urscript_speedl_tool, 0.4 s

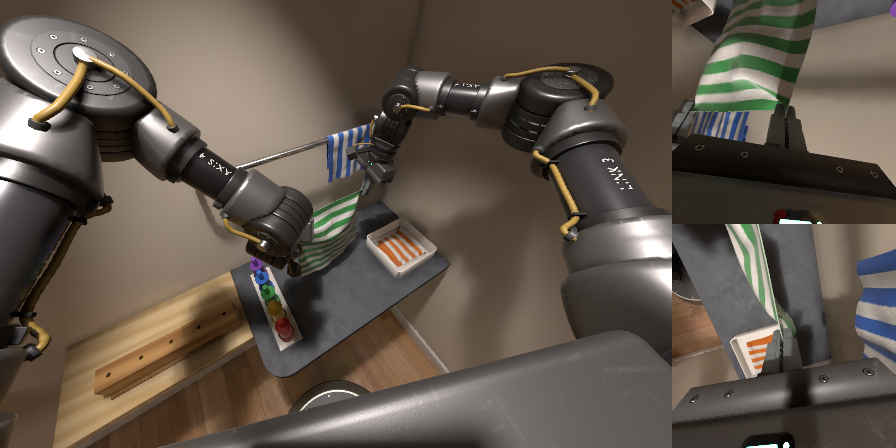R 88 445 526, -22 98 3, -50 -14 86, 2. L -105 449 400, 2 61 79, -100 0 3, 2. Base. Head -11 49. Camera 772, 0 75 66, 100 0 0

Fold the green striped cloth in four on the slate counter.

speedl(in_tool([-0.022, -0.002, 0.083, 0.00, 0.01, -0.03]), a=5) # right
rq_move(255) # right
speedl(in_tool([0.040, 0.023, 0.076, 0.01, 0.02, 0.01]), a=5) # left
rq_move(254) # left
set_base([0.000, 0.000, 0.000])
set_head([0.00, 0.00])
